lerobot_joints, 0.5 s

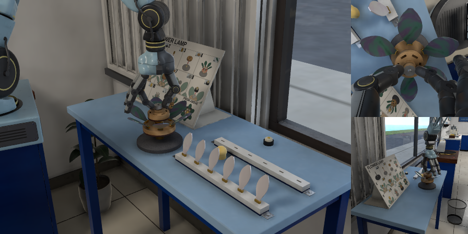R joints -47 29 -56 128 38 41 161, 547 0 149, 0 1 -100, -96 30 0, 21, tips 0 -23 176, 30 97 176, 0 21 178, -30 100 175. Torso joints 505. Base. Camera 133 -1178 640, 34 85 -40, 92 -38 -3
{"j1.pos": -47.4, "j2.pos": 29.0, "j3.pos": -56.4, "j4.pos": 128.3, "j5.pos": 38.0, "j6.pos": 41.5, "j7.pos": 161.5, "grip.pos": 14, "thumb_x.pos": 0.0, "thumb_y.pos": -23.0, "thumb_z.pos": 175.6, "index_x.pos": 30.3, "index_y.pos": 97.5, "index_z.pos": 175.6, "middle_x.pos": 0.0, "middle_y.pos": 20.9, "middle_z.pos": 177.7, "ring_x.pos": -30.3, "ring_y.pos": 99.8, "ring_z.pos": 174.5, "t1.pos": 505.0, "forward.pos": 0.0, "left.pos": 0.0, "turn_left.pos": 0.0}

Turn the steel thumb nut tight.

{"j1.pos": -40.9, "j2.pos": 25.2, "j3.pos": -47.8, "j4.pos": 128.1, "j5.pos": 30.4, "j6.pos": 38.8, "j7.pos": 133.1, "grip.pos": 16, "thumb_x.pos": 0.0, "thumb_y.pos": -25.1, "thumb_z.pos": 175.7, "index_x.pos": 30.3, "index_y.pos": 97.1, "index_z.pos": 175.8, "middle_x.pos": 0.0, "middle_y.pos": 22.9, "middle_z.pos": 177.9, "ring_x.pos": -30.3, "ring_y.pos": 100.8, "ring_z.pos": 174.5, "t1.pos": 505.0, "forward.pos": 0.1, "left.pos": 0.0, "turn_left.pos": 0.0}
